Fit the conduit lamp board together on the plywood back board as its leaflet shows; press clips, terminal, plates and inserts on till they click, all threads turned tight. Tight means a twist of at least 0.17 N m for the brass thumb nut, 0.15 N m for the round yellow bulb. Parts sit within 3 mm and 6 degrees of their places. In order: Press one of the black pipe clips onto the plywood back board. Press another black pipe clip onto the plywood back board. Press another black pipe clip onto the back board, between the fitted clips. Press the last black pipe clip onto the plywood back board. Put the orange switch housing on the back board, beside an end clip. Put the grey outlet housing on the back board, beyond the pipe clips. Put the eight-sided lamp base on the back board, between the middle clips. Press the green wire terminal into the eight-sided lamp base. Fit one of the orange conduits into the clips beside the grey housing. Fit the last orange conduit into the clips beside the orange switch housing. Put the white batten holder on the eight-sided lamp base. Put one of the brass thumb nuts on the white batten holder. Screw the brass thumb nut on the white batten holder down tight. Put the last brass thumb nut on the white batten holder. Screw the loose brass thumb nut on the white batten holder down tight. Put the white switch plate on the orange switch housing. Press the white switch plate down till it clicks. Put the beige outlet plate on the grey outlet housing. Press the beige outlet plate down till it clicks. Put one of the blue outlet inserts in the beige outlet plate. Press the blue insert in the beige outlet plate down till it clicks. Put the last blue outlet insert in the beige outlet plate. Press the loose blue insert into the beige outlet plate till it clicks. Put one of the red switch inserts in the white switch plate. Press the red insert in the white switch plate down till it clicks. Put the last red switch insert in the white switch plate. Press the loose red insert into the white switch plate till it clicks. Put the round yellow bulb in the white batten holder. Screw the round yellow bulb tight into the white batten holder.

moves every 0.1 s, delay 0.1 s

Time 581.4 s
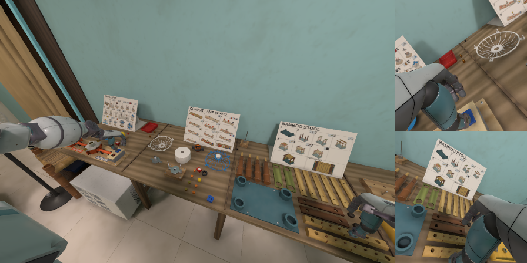C537 R637633299500600500564500577050t522510653i522606654m509554593e662550175 L356667432499600498462498408039t522472653i533413654m509413654e351556314

L500515500502501499500
hold
hold
L500504500t499501500i500496500m500496500
L502492499503502499500t499502500
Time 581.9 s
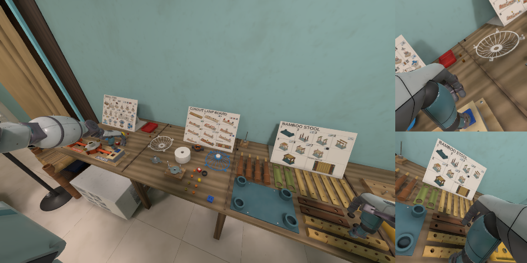C537 R637633299500600500564500577050t522510653i522606654m509554593e662549175 L356667431499600497461497408038t521471653i533412654m509412654e351556313

L511480493504506499500
L523474482503510499500t500503500
L534481472501512499500
L542493467500513499500t501501500
L544501467500513500500
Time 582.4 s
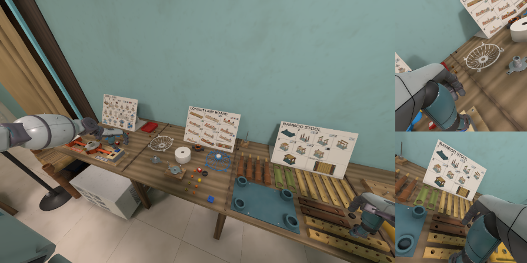C537 R638632299500600500564500577050t522510653i522606654m509554593e663549174 L371658421499600501445500416045t521474653i533409654m509409654e343552301

L544503468499513500500
L544502467499514499500
L544501465499514499500
L544500465499514499500
L544500466499513499500
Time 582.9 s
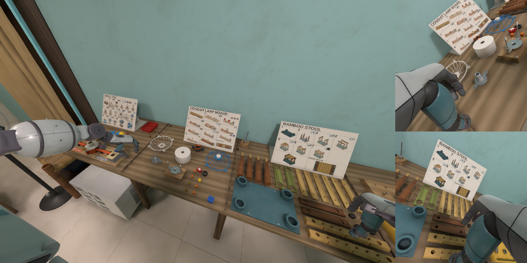C537 R638632299500600500564500577050t522510653i522606654m509554593e663549174 L395658402499600501426500433045t521474653i533409654m509409654e340551293

L544502466499513499500
L544502467499513500500
L545502467499514500500
L546501468499514499500
L547501470499513499500
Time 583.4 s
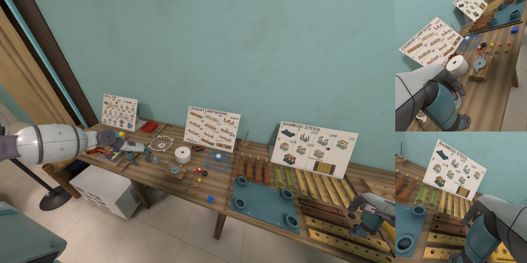C537 R638632299500600500564500577050t522510653i522606654m509554593e663549174 L417659386499600501413500451045t521474653i533409654m509409654e339551291

L547501472499513500500e506500514
L549501474499513500500e509498519
L553500475499514500500
L553501478499514500500
L551501480499513499500
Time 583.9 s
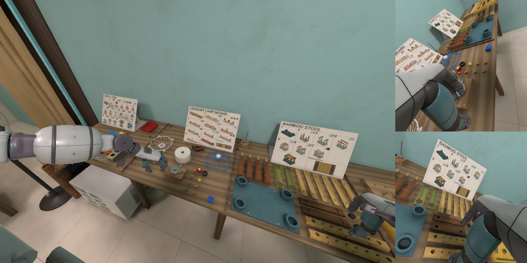C537 R638632299500600500564500577050t522510653i522606654m509554593e663549174 L446659370499600501403499476045t522474653i533409654m509409654e344551302

L552500482499513499500
L552500484499513500500e525501536
L553501485500513500500e529500538
L554500486500513499500e531501537
L553500484499513499500e534502537
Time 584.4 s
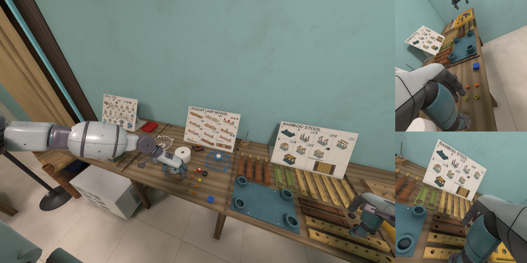C537 R638632299500600500564500577050t522510653i522606654m509554593e663549174 L472659362499600501400499499045t522474653i533409654m509409654e355551317

L553500484500513500500
L553500485500513500500
L553500485500513499500e541505534
L552501485500513499500e544504532
L551503486500513500500e546507530
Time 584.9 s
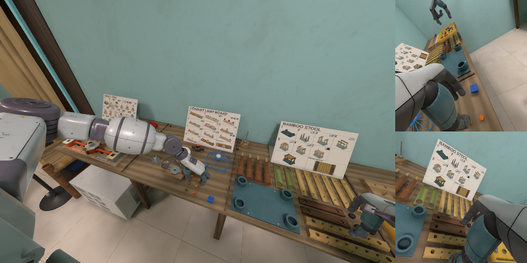C537 R638633299500600500564500577050t522510653i522606654m509554593e663549174 L503659353500600500403500526045t522474653i533409654m509409654e381553341

L545514488500513500500e545513525
L535528489500512499500e540521520
L520530494500509499500e526521511
L505526498500505500500e513518504
L499513501e503509500
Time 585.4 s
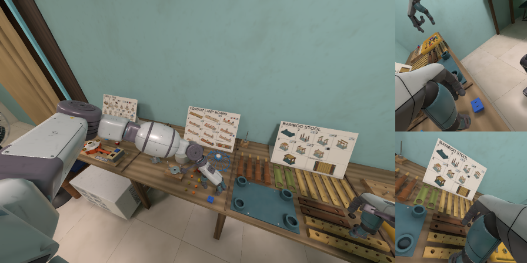C537 R637633299500600500564500577050t522510653i522606654m509554593e663549174 L519670348499600500410499543045t522474653i533409654m509409654e398561349

L499505499500500499500e500503499
hold
hold
hold
hold
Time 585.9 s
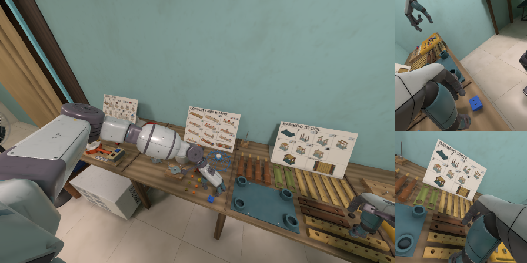C537 R638633299500600500564500577050t522510653i522606654m509554593e663549174 L519672349500600500410500544045t522474653i533409654m509409654e399563350

L498505493
L496511486
L495514484
L497514486
L498514492
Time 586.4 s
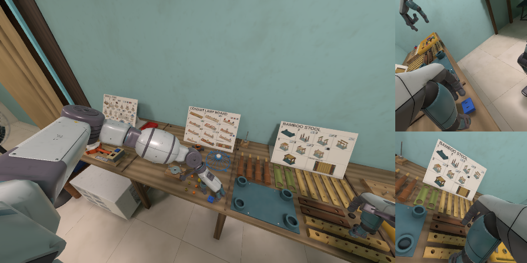C537 R638633299500600500564500577050t522510653i522606654m509554593e663549174 L517677343500600500410500544045t522474653i533409654m509409654e399566349

L499513497
L500508499
hold
hold
hold
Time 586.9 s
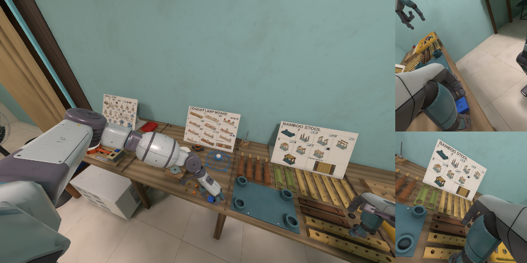C537 R638633299500600500564500577050t522510653i522606654m509554593e663549174 L517681342500600500410500544045t522474653i533409654m509409654e399568349

Lt500498500i500501500m500501500
Lt500495500i500504500m500504500
Lt500495500
Lt500495500i500504500m500504500
Lt500496500i500504500m500504500
Lt500496500i500504500m500504500
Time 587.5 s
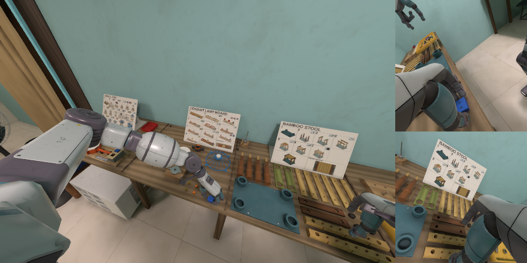C537 R638633299500600500564500577050t522510653i522606654m509554593e663549174 L517681342500600500410500544034t522469653i533414654m509413654e399568349

Lt500496500i500504500m500504500
Lt500499500i500505500m500504500
Lt500497499i500501500m500501500
Lt500490497i500503498m500503498
Lt501482495i499506498m500506497
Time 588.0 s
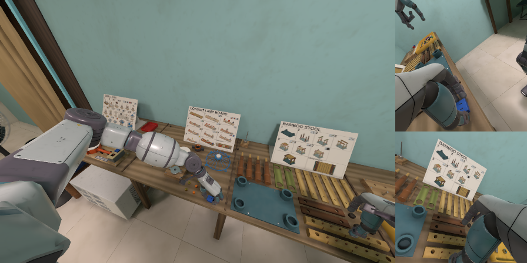C537 R638633299500600500564500577050t522510653i522606654m509554593e663549174 L517681342500600500410500544029t522467653i533417655m509417655e399568349

Lt501482495i499508498m500508497
L500499500e502496502
L500491500i499509498
L500482500
L500474500
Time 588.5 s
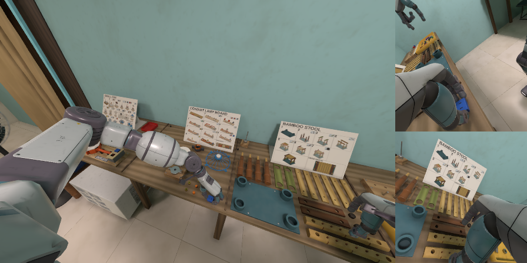C537 R638633299500600500564500577050t522510653i522606654m509554593e663549174 L517678341500600500410500544027t522464653i533417654m509417654e398565349

L500469500e493482499
L500465500e493480499
L500465500e492481499
L500472500
L500480500
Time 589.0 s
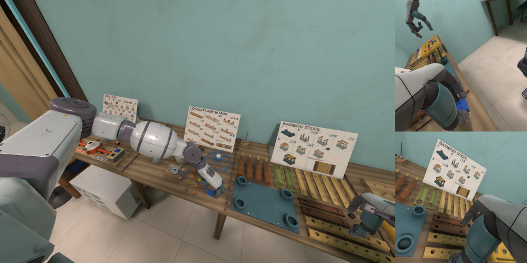C537 R638633299500600500564500577050t522510653i522606654m509554593e663549174 L517662342500600501410500544027t522464653i533418654m509417654e395557349

L500489501
L500497500
hold
hold
hold
B500502500
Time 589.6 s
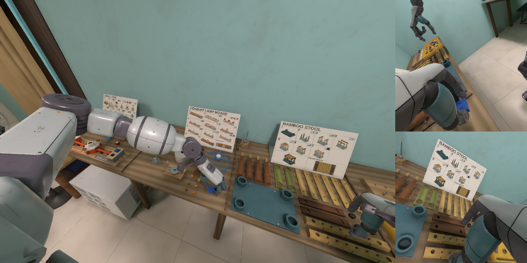C537 R638632299500600500564500577050t522510653i522606654m509554593e663549174 L517657341500600500410500544027t522464653i533418654m509417654e393554348

B500506500
B500509500
B500511500
B500513500
B500516500
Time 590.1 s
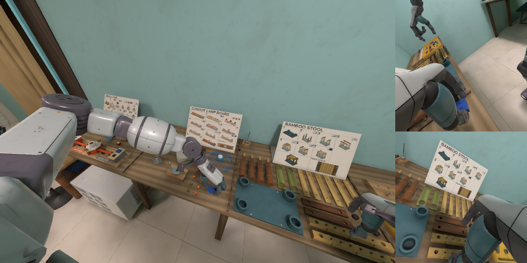C537 R638632299500600500564500577050t522510653i522606654m509554593e663549174 L517657341500600500410500544027t522464653i533418654m509417654e393554348

Lt502483496 B500519500
B500521500
B500523500
B500526500
B500528500
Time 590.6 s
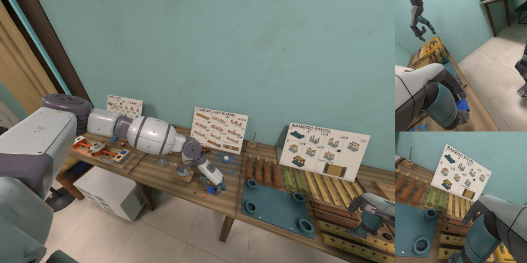C537 R638632299500600500564500577050t522510653i522606654m509554593e663549174 L517657341500600500410500544027t522464653i533417654m509417654e393554348

B500529499
B501531499
B501533500
B500535500
B500536500
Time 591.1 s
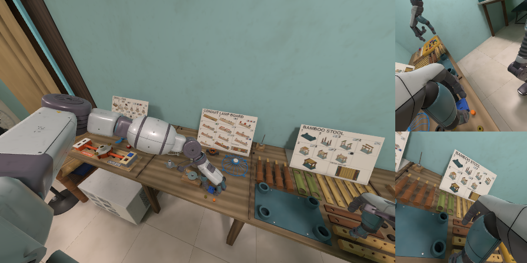C537 R637633299500600500564500577050t522510653i522606654m509554593e663549174 L517657341500600500410500544027t522464653i533417654m509417654e393554348

B500537500
B500537500
B500538500
B500539500
B500540499
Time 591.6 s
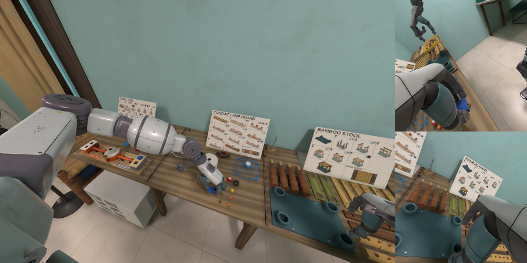C537 R638632299500600500564500577050t522510653i522606654m509554593e665549173 L517657341500600500410500544027t522464653i533417654m509417654e395554347

B501540499
B501539500
B500539500
B500539500
B500538500
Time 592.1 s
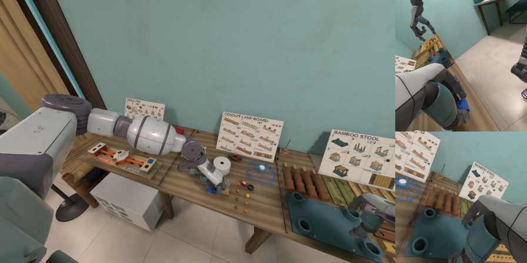C537 R638633299500600500564500577050t522510653i522606654m509554593e663549174 L517657341500600500410500544027t522464653i533417654m509417654e393554348

B500537500
B500536500
B500535500
B500534499
B500532499
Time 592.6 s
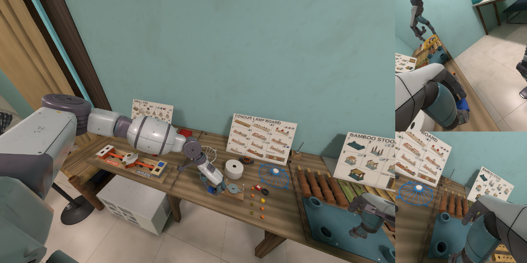C537 R638632299500600500564500577050t522510653i522606654m509554593e663549174 L517657341500600500410500544027t522464653i533417654m509417654e393554348

B500530500
B500528500
B501527500
B501525500
Lt503484496 B500522500
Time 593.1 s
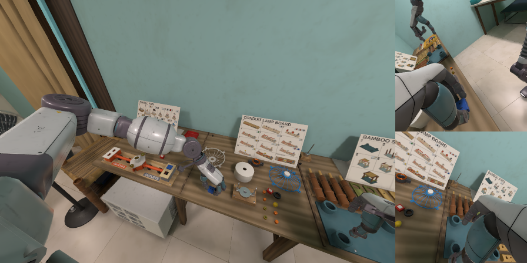C537 R638632299500600500564500577050t522510653i522606654m509554593e663549174 L517657341500600500410500544027t522464653i533417654m509417654e393554348

B500519500
B500517500
B500515500
B500512500
B500509500
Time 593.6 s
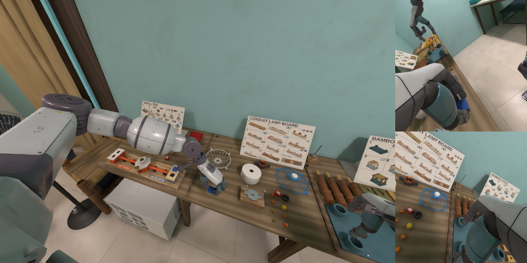C537 R638632299500600500564500577050t522510653i522606654m509554593e663549174 L517657341500600500410500544027t523465653i533417654m509417654e394554348

B500507500
B500504500
hold
hold
L490500506
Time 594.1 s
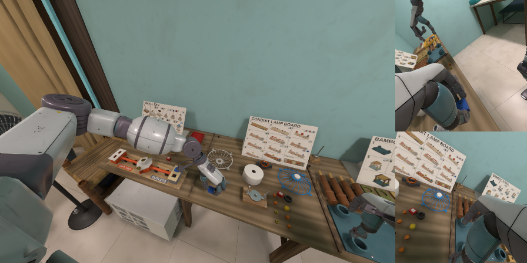C537 R638632299500600500564500577050t522510653i522606654m509554593e663549174 L517657341500600500410500544027t523465653i533417654m509417654e393554348

L477500513500499500500
L464500519500498500500e471500483
L457500523500498500500e467498480
L454500526500497500500e467499478
L455501526t501483496e469500477
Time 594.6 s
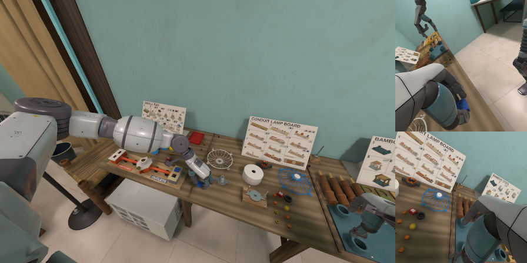C537 R638632298500600500564500577050t522510653i522606654m509554593e663548174 L498656352501600500409501541027t523465653i533417654m509417654e378554338

L455500525500498501500e472499478
L455500526500497501500e475498479
L454501526e477499480
L455500526500498501500e481499482
L459506522500498501500e486501486
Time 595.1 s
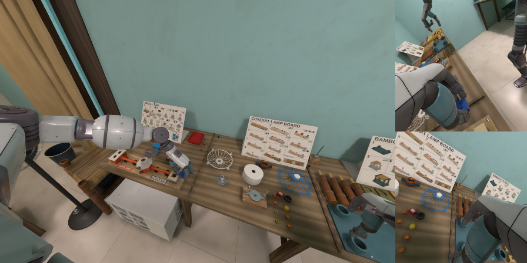C537 R638632299500600500564500577050t522510653i522606654m509554593e663549174 L476656365501600500407501538027t523465653i533417654m509417654e366554329

L468511518500498501500e491502491
L483516510e498504498
L495518504
L500512501
hold
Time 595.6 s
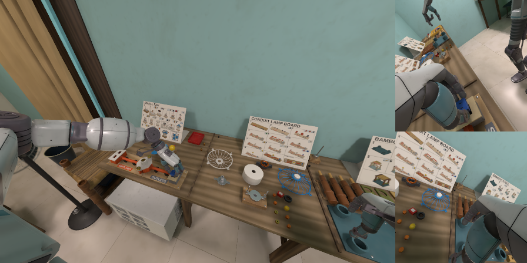C537 R637632298500600500564500577050t522510653i522606654m509554593e663549173 L464664371500600500407500536027t523465653i533417654m509417654e362556325

hold
hold
L498502501t500483495
L498503502
L499503501
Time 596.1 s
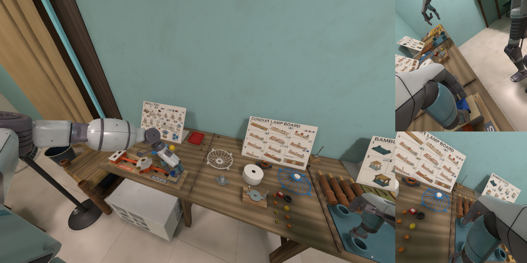C537 R638632299500600500564500577050t522510653i522606654m509554593e663549174 L464664371500600500407500536027t522464653i533417654m509417654e363557325

L501503501
L501503500
L502503500
L502503500
L502504501
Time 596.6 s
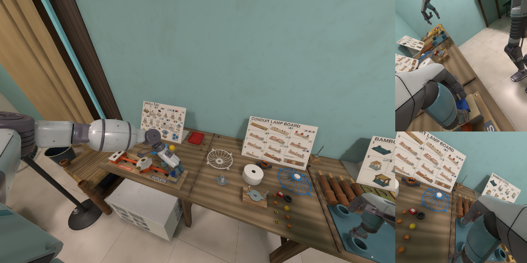C537 R638632299500600500564500577050t522510653i522606654m509554593e663549174 L464666371500600500407500536027t522464653i533417654m509417654e363557326

L501504500
L500504500
hold
hold
L500500500
hold
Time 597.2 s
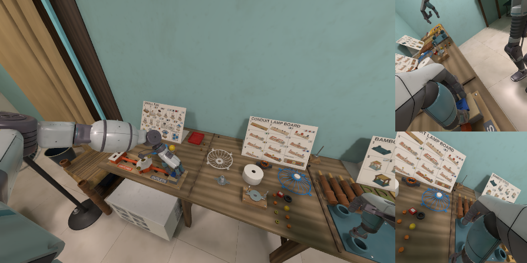C537 R638632299500600500564500577050t522510653i522606654m509554593e663549174 L465668371500600500407500536027t522464653i533417654m509417654e364558326

hold
L500501500
L500502500
hold
hold
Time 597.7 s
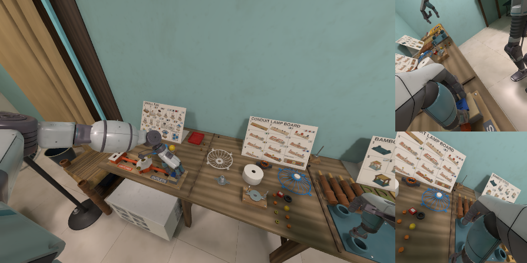C537 R638632299500600500564500577050t522510653i522606654m509554593e663549174 L465668371500600500407500536027t522464653i533417654m509417654e364558326

hold
Lt500492498i500505499m500504499
Lt500499500i500501500m500501500
Lt500501500i500499500m500499500
hold
Lt500500499i500499500m500499500
